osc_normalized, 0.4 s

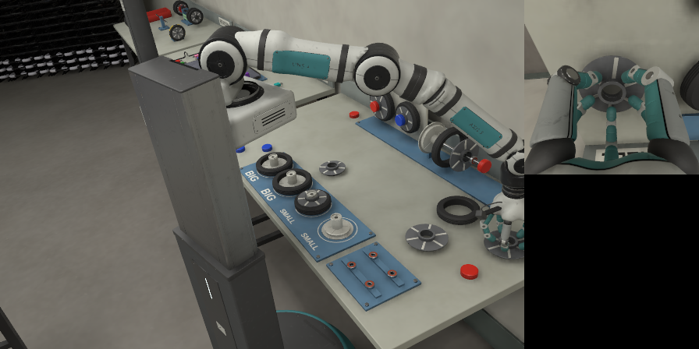R 487 -519 33, 0 0 -100, 96 28 0, 58, tips 0 -37 147, 36 -11 147, 22 30 147, -22 29 147, -35 -12 147. Base. Camera -529 -981 957, 46 72 -53, 77 -61 -17

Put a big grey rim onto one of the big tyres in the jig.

[0.000, -0.001, -0.027, 0.000, 0.000, 0.000, 0.64, 0.000, 0.039, 0.001, -0.061, 0.016, 0.000, -0.023, -0.029, 0.001, 0.022, -0.028, 0.001, 0.054, 0.019, 0.001, 0.000, 0.000, 0.000]
